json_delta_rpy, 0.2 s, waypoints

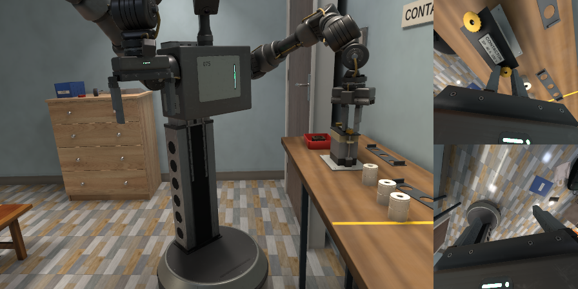R 447 -472 1064, 0 0 -100, 0 -100 0, 110. L 612 113 953, 0 0 -100, 100 6 0, 24. Base. Camera 1037 -747 1160, -76 60 -27, 63 78 -5

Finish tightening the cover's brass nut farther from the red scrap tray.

{"right": {"position": {"x": 0.4, "y": -0.2, "z": -0.3}}, "left": {"position": {"x": 0.2, "y": -0.1, "z": -0.1}, "rotation": {"roll": 0.0, "pitch": 0.0, "yaw": -28.5}, "grip": 0.00}}
